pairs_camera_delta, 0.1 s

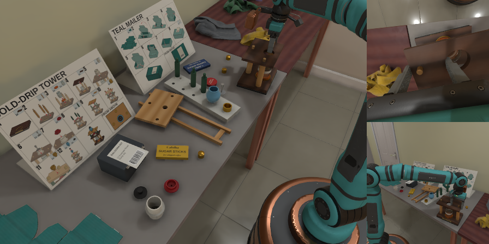R 394 -339 1257, 0 70 71, -45 64 -62, 71. Camera 821, 0 -70 -72

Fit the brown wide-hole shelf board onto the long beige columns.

position x=+1 y=+0 z=-1 rotation rx=-0.1 ry=+0.0 rz=+0.0 grip=+15
